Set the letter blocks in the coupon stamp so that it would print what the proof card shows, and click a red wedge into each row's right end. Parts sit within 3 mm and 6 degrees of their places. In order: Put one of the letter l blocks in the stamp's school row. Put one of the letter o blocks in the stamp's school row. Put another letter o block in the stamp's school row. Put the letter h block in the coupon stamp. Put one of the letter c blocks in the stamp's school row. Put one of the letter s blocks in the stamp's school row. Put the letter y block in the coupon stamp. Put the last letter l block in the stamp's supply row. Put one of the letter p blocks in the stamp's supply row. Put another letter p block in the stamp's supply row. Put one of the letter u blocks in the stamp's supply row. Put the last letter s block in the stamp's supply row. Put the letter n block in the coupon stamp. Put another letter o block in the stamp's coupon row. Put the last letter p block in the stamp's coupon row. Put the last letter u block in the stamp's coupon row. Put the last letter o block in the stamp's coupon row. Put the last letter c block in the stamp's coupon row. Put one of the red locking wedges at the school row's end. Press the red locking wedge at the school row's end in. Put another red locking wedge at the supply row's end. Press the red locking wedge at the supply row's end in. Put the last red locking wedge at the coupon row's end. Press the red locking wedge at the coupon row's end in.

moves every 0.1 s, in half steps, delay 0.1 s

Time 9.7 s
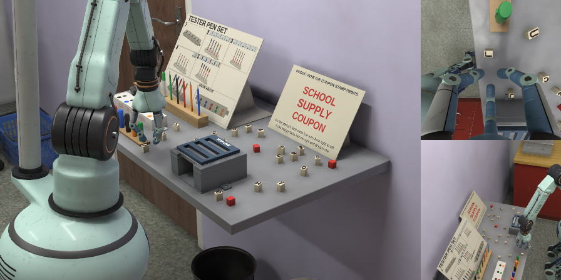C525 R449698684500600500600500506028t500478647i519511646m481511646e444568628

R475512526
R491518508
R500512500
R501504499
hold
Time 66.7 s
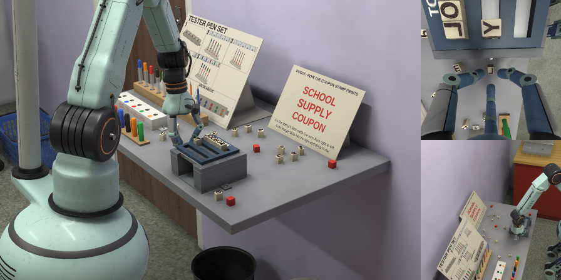C525 R473700674507599488400507494028t500478646i519511647m481511646e453571628

hold
Ri499499500m501500500
R499510501500498500500t500501500i497498499m503498499
R497524505t500506498i492495496m508495496
R497532505501498499500t500502500i496498499m503498499
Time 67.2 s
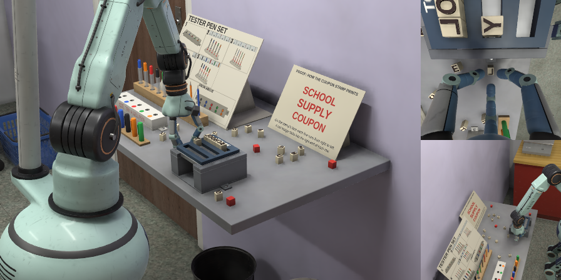C525 R473703674507599488400507493022t500480646i516509646m484509645e454573630

R499530501t500506498i492495497m507496497
R500522500500498500500t500500501i500500501m500500501
Rt500498501i504502502m496502502
R500502500t500497502i506503503
Rt500498501
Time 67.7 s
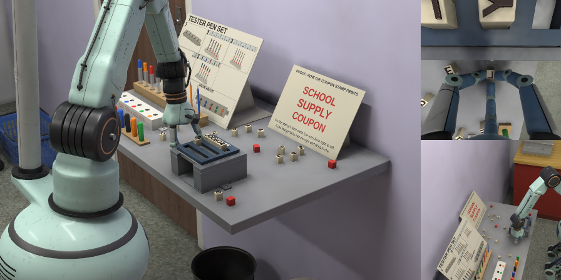C525 R473707675508599489401507492021t500481646i516509646m484509646e454575633

Rt500501500i500500501m499501501
Rt500506500i495497500m503498501
hold
Rt500505500i494497499m505497500
Rt500501499i498498499m502499499
Rt500506497i492494495m507496496
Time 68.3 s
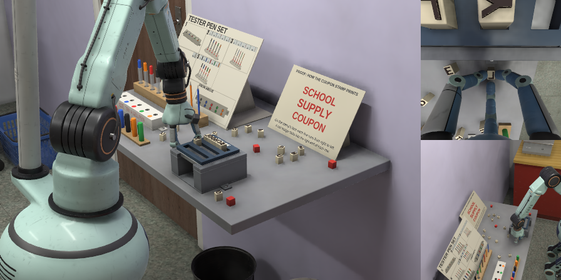C525 R473707675508599489401507492015t500485647i513509648m487507647e454575633

Rt500511495i486491492m512493493
Rt500514493i484489489m514492491
Ri486488490m510495494
R496494504500510500500t500510495i489488493m506497497
R488486508500524500500t500508496i492490495m503499499
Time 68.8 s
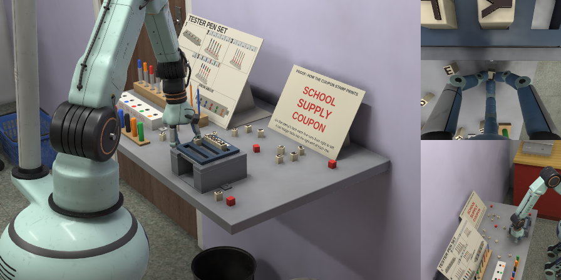C525 R473707675508599489401507493007t500487646i510509646m494503643e454575633

R479486516500546500500i492489494
R469494522500568500500m503498498
R471506521500566500500t500509495i491488493m504498497
R481514515500542500500t500511495i489487492m506497496
R491514508500520500500t500512494i488486491m507496496
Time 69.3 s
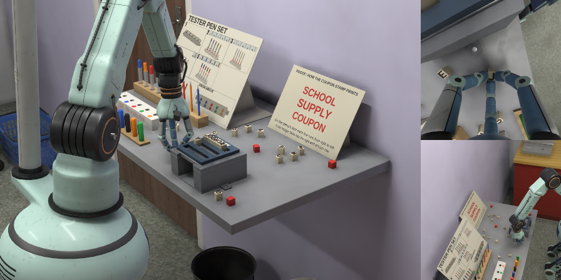C525 R466706679502599486408507539007t500486646i511508646m493504643e453577636

Rt500511495i490487492m505497497
Rt500509496i492488494m502499499
hold
Rt500509496i491491494
Rt500504498i496495497m501499499
